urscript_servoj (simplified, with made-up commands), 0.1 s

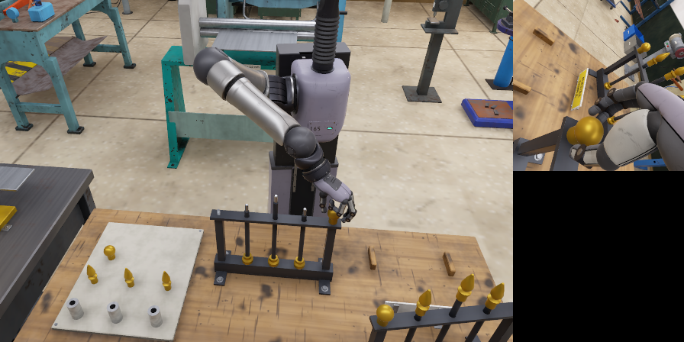R joints 141 38 41 109 135 32 163, 484 -40 229, 0 0 -100, 55 84 0, 38, tips 13 13 105, 20 63 105, 5 64 106, -9 34 51. Torso joints 829. Base. Camera 1177 -276 906, -79 6 -61, 7 100 0
servoj([2.4545, 0.6581, 0.7082, 1.8980, 2.3560, 0.5660, 2.8484])
rq_move(135)
set_thumb([0.013, 0.013, 0.105])
set_index([0.020, 0.063, 0.105])
set_middle([0.005, 0.064, 0.106])
set_ring([-0.009, 0.034, 0.051])
set_torso([0.829])
set_base([0.000, 0.000, 0.0000])

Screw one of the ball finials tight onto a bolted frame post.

rq_move(134)
set_index([0.020, 0.064, 0.105])
set_middle([0.005, 0.065, 0.106])
set_ring([-0.009, 0.033, 0.055])
set_base([0.000, 0.000, -0.0001])
